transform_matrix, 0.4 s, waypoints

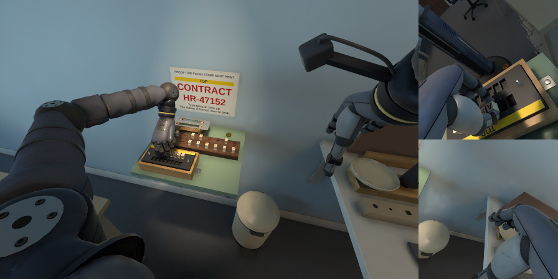R 424 -38 1128, 0 0 -100, 100 0 0, 96, tips 15 -12 123, 21 106 124, 4 106 125, -13 107 122, -28 104 102. L 411 429 866, 0 -1 -100, 94 34 -1, 3, tips 15 -34 124, 16 -60 126, 6 -44 68, -10 -41 60, -22 -40 54. Camera 121 43 1352, 62 38 -69, 52 -85 0
right matrix: 0.000 1.000 0.000 0.424 1.000 0.000 -0.001 -0.038 -0.001 0.000 -1.000 1.128; gripper: 0.096; thumb: 0.015 -0.012 0.123; index: 0.021 0.106 0.124; middle: 0.004 0.106 0.125; ring: -0.013 0.107 0.122; little: -0.028 0.104 0.102
left matrix: -0.344 0.939 -0.003 0.411 0.939 0.344 -0.008 0.429 -0.007 -0.005 -1.000 0.866; gripper: 0.003; thumb: 0.015 -0.034 0.124; index: 0.016 -0.060 0.126; middle: 0.006 -0.044 0.068; ring: -0.010 -0.041 0.060; little: -0.022 -0.040 0.054

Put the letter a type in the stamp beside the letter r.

right matrix: 0.000 1.000 0.000 0.423 1.000 0.000 0.000 -0.038 0.000 0.000 -1.000 1.128
left matrix: -0.344 0.939 -0.002 0.411 0.939 0.344 -0.008 0.429 -0.007 -0.004 -1.000 0.866; thumb: 0.015 -0.033 0.124; index: 0.016 -0.061 0.126; middle: 0.006 -0.044 0.069; ring: -0.010 -0.041 0.059; little: -0.021 -0.040 0.054
